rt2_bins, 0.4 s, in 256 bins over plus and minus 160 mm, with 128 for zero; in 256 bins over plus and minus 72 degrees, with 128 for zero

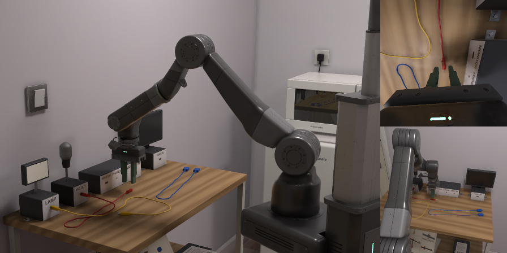R 611 246 50, 0 0 -100, 88 47 0, 24. Base. Camera -969 1213 667, 77 -60 -22, -61 -79 1

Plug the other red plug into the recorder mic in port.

0 129 128 103 128 128 128 200 128 128 128
